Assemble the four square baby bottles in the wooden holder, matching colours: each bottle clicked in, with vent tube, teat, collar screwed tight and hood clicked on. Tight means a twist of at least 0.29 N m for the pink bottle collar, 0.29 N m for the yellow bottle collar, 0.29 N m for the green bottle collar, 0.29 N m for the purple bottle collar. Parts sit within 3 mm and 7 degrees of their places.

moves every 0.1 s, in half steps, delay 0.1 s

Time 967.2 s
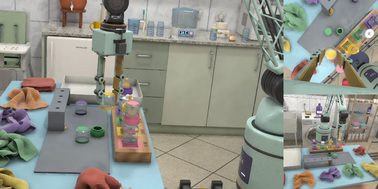C518 R480620596499600499573502568053e573461612

R555460567503464497500
R553468567503464497500
R550482562503468495500
R542498554503476495500
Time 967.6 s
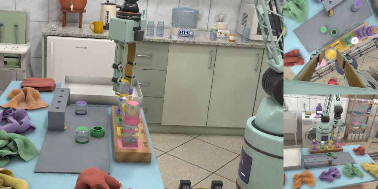C518 R492611610498600499552502585053e587454619

R527514535503486497500
R512522518
R503516505
hold
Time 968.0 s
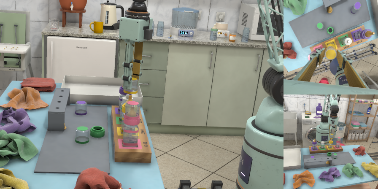C518 R499613618499600499541502591053e590453622

hold
hold
R500510500
R500520500
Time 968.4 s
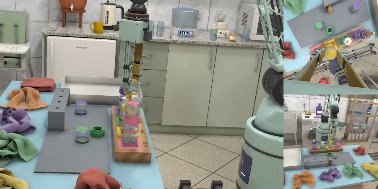C518 R499614618500600500541500591053e590453622

R498536500
R500546500
R500544498
R500532498
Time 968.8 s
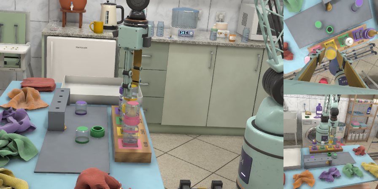C518 R499621618500600500542500591053e585455622

R500524500
R500516502
R502510501500500500505
hold
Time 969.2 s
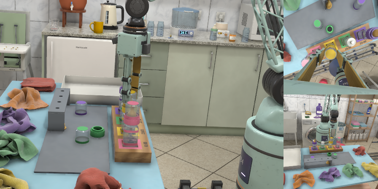C518 R499626618500600500542500591053e581457621

hold
hold
R500498500502500500507
hold
hold
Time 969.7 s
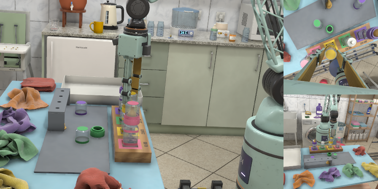C518 R499627618500600500542500591053e581457622

R500498500501500498513
hold
hold
hold
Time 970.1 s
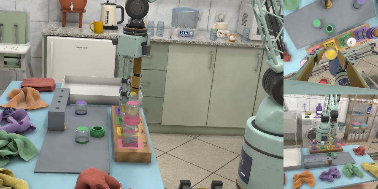C518 R499627618501600500542500591066e580457621

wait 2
R500492500
R500480500
R500464500
R500456500
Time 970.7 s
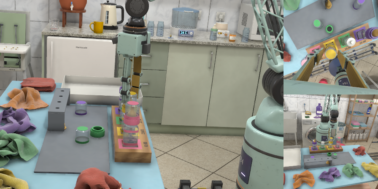C518 R499625618501600500542499591066e582456621

R500462500
R498476499
R500488500500500500500
hold
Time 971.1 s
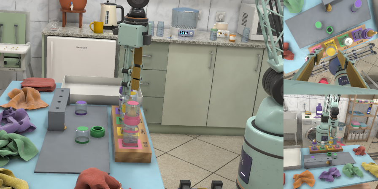C518 R499617618500600500542500591066e587454622

R500500500
R498502499500500500460
R500502500500500500460
R500500500500500500460
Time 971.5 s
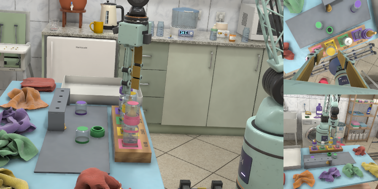C518 R499616618500600500542500591066e588454622

R500500500500500500460
hold
hold
R500502500
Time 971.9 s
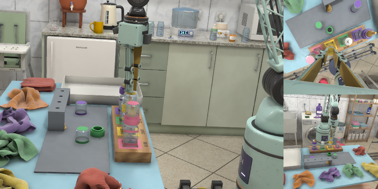C518 R499616618500600500542500591019e588454622

R500510500
R500518500
R500524500
R500528500
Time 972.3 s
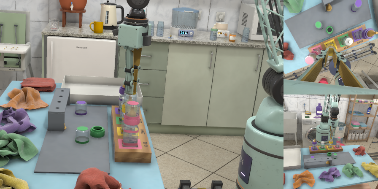C518 R499618618500600500542500591020e586455622

R500538500
R500546500
R500548500
hold
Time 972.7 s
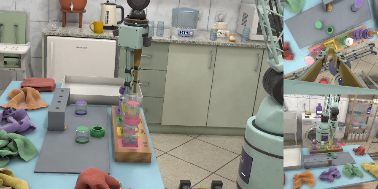C518 R499619618500600500542500591020e586455622

R498502500
hold
hold
hold
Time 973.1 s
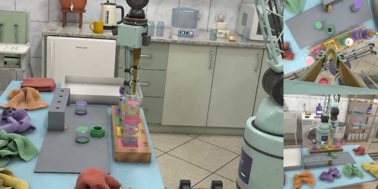C518 R499618618500600500542500591020e586455622

hold
R498490499
R496476501
R483470508499496504500
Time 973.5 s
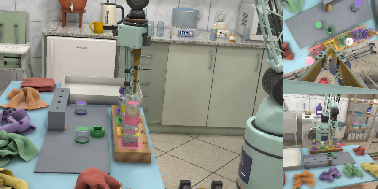C518 R498618618500600500542500591020e586455622

R465478517496492509500
R446500525494486518500
R434520532493480524500
R432536533492476529500
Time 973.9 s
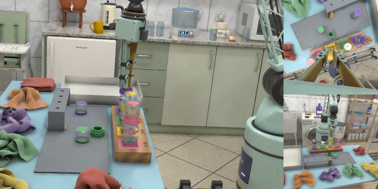C518 R491614621493600498536505593020e588454624

R433542530495476530500
R445538528496480528500
R454534521498484525500
R460530520499486523500
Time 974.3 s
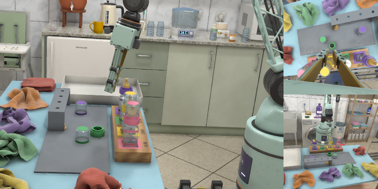C518 R478622627477597490517514597020e581457629

R467526516501488520500
R470522513500492516500
R476518510499492515500
R476520512499492515500
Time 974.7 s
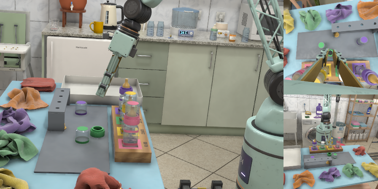C518 R470628631465593487506517598020e575460633

R478520511499492513500
R478518510501492512500
R475518508501492512500
R478518510501494512500
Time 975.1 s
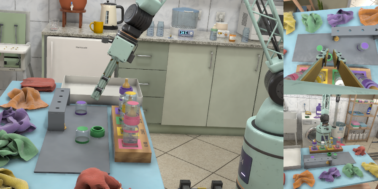C518 R465632633458589484498517599020e570462636

R478518510501494512500
R478518510501492514500
R476520510501492514500
R474520510499492515500
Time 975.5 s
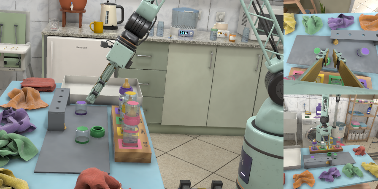C518 R460637635451585482492516598020e565466639

R471522509500490516500
R468526512502490516500
R468526512502490518500
R462536511503490522500
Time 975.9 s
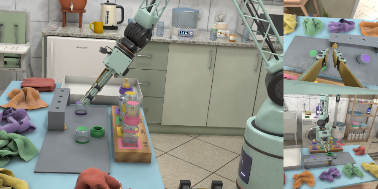C518 R454642637444580479483514598020e557471643

R452546514504488526500
R455542509503490520500
R470528503
R487512499501498506500
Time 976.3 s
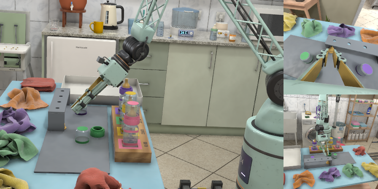C518 R445651640435572475473509596020e545481650

R496504499
hold
R500500498
hold
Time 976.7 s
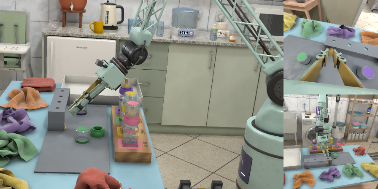C518 R443652640433570475472507596020e542484650

hold
R495506497
R488514495
R482522492500500498500
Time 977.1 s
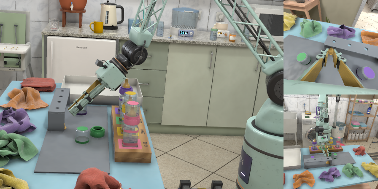C518 R442653640433570475472507596020e542484650

R477524491
R477526491
R482522492
R485514495
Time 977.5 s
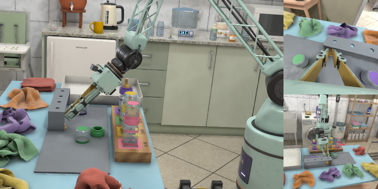C518 R438658638434571475472508596020e536489649

R489512497
R491508496
R493506498
hold
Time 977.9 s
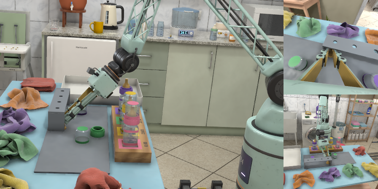C518 R435661637434571475472508596020e533491649

hold
hold
R500500498500502500490
hold
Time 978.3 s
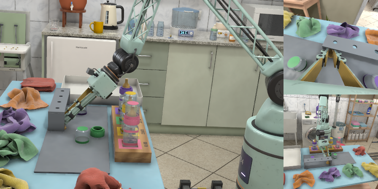C518 R435661637434570475472508596020e533492649

R500500500500500500500
hold
hold
hold
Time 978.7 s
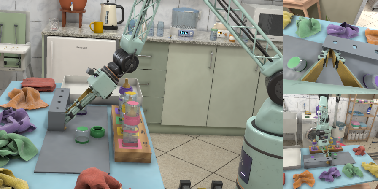C518 R435661637433570475473508596012e533492648

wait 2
R507496502
R515488505
R523480509
R525476510
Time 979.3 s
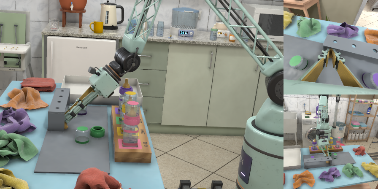C518 R437660637433570475473508596012e534491649

R528476512
R529476509
R529466509500496500500
R531456511501490498500
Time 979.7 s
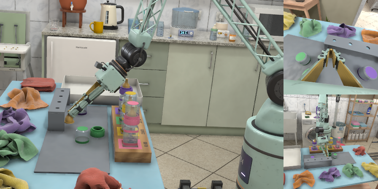C518 R443654639433570475473508596012e540485650

R538448511503482495500
R540446513502476493500
R545444514502472493500
R549446515503470495500
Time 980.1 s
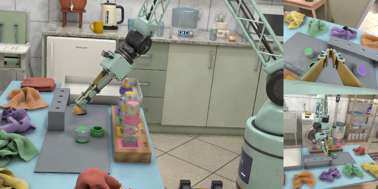C518 R451642642439572468460506591012e552477653

R550448513503468495500
R557448513501466496500
R563448516501466498500
R568452517500466498500
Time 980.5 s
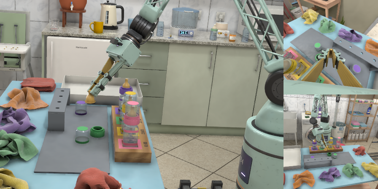C518 R463631645449575457440505580012e564469657

R569456514498464499500
R574460515496464499500
R576464515496464499500
R577470514494464501500
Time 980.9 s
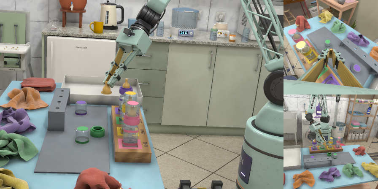C518 R479621648460574446422504563012e574464661

R577482512492466502500
R575496511492468502500
R560510508494474501500
R534518504
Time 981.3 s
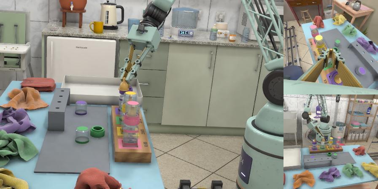C518 R495618651471571435410503544012e579464666

R515518501498494499500
R504512499
hold
R500500500501498498500
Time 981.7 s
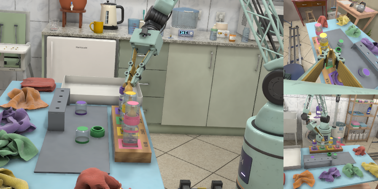C518 R498621651474570433408504540012e577466670

hold
hold
R500506498502500500500
R498514499502500501500
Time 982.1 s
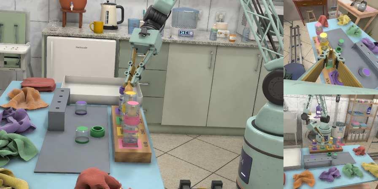C518 R498621651475571434408504539012e577466670

R498522499502500501500
R500526500
R500522500
R499514502
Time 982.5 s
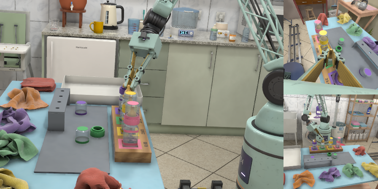C518 R498626651475571434408503539012e575467671

R500506500
R500502500
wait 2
R500502500500500500511
hold
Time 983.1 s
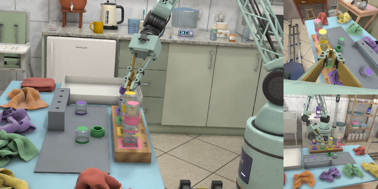C518 R498627651475571434408503539012e574468672

hold
hold
hold
hold
hold
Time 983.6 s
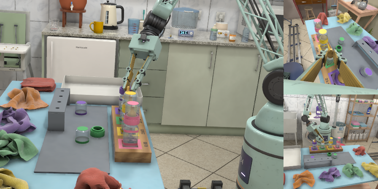C518 R498627651475571434408503539023e573468672

hold
R500488500
R500474500
R500452498502500500500
R495440497504500499540
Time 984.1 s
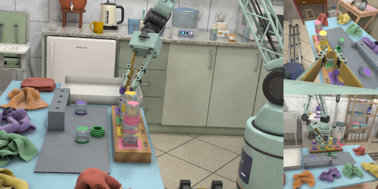C518 R498623651475571435408503539023e575467670

R486450485508498500540
R471476474512496499540
R458506461520490499540
R451528458529488499534
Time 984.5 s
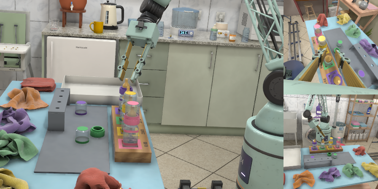C518 R493615647477577440407501537049e581461662

R448544455532488496500
R450550456532488496500
R453556458533486498500
R456560461534486498500
